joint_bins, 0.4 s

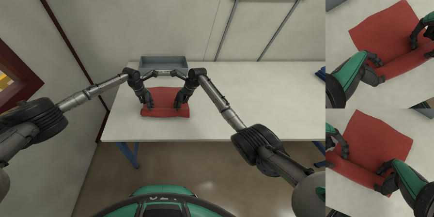R joints 47 12 -31 67 40 -91 32, 540 -83 838, -54 27 -80, 83 2 -55, 35, tips 15 23 124, 24 71 125, 6 75 125, -10 40 66, -21 39 59. L joints 67 25 -73 67 74 -72 45, 538 67 837, -54 -27 -80, -84 3 55, 35, tips 15 -23 124, 24 -70 125, 6 -76 126, -10 -41 65, -21 -39 59. Torso joints 290. Base. Head 0 46. Camera 115 0 1340, 64 0 -77, 0 -100 0

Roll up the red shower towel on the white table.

115 138 128 161 120 139 133 88 128 128 128 128 128 128 128 125 128 128 128 128 128 128 128 126 144 126 159 113 145 139 87 128 128 128 128 128 128 128 131 128 128 129 128 128 128 128 128 128 128 128 128 128
